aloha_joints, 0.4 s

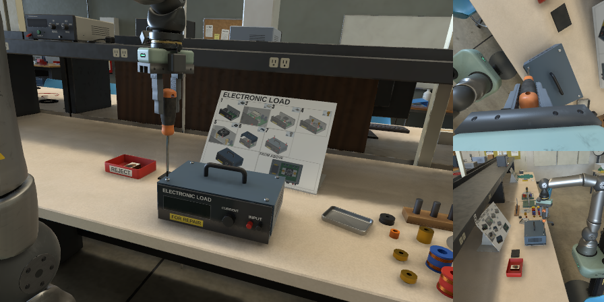R joints 4 -7 -3 103 0 85 -71, 387 -45 275, 0 0 -100, 90 -44 0, 31. Torso joints 443. Base. Camera -194 -362 388, 91 28 -30, 31 -95 6
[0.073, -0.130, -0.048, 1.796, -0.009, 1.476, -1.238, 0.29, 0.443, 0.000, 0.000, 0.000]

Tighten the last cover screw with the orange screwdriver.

[-0.005, -0.131, -0.119, 1.797, -0.018, 1.475, -2.186, 0.20, 0.443, 0.000, 0.000, 0.000]
